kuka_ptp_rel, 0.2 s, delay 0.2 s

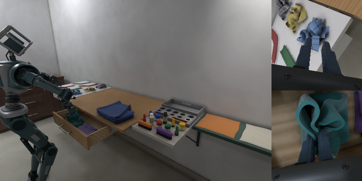R joints 50 45 -92 118 -144 89 78, 343 -202 791, 19 -24 -95, 0 -97 24, 8. L joints 106 80 -132 134 14 -40 -165, 456 270 992, 79 -19 -58, -61 -29 -74, 20. Torso joints 442. Base. Camera -189 -1526 1403, 71 64 -29, 66 -75 -1

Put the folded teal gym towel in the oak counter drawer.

R: PTP_REL {A1 -0.95, A2 -2.80, A3 -0.40, A4 -2.66, A5 -0.96, A6 -0.25, A7 0.67}
R: GRIP(4.2)
